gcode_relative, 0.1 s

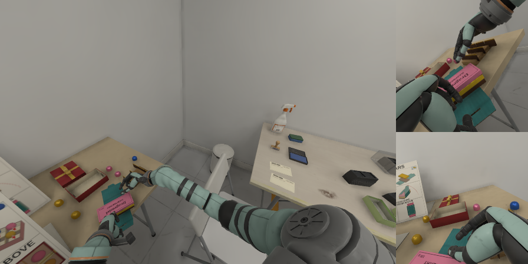R 548 27 73, -8 86 -50, 100 9 -1, 6, tips 13 26 104, 13 53 105, 5 36 63. L 427 61 34, 15 -21 -97, -99 -9 -13, 14, tips 14 -21 90, 14 -58 91, 5 -36 63. Base. Camera 120 -49 616, 67 -47 -58, -54 -84 5

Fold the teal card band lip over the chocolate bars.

T1 G91 G1 X0.0 Y1.9 Z-3.5 A0.4 B-0.2 C0.0 S6.2
T2 G91 G1 X0.8 Y0.1 Z-3.6 A-0.3 B-0.3 C0.0 S13.7
